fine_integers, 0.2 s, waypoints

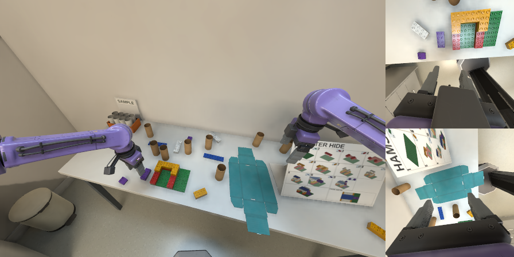R 444 -376 307, 0 0 -100, -97 26 0, 83. L 455 236 185, 0 0 -100, -50 -87 0, 51. Base. Camera 134 -2 717, 73 -2 -68, -3 -100 0
44430,-37628,30701,-19144,24902,-16,8344,45455,23596,18472,30334,-8146,27,5143,0,0,0

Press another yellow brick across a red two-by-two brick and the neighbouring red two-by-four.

44377,-37682,30708,-19139,24895,-13,8344,44744,19411,18760,29865,-9722,24,5143,-21,0,3
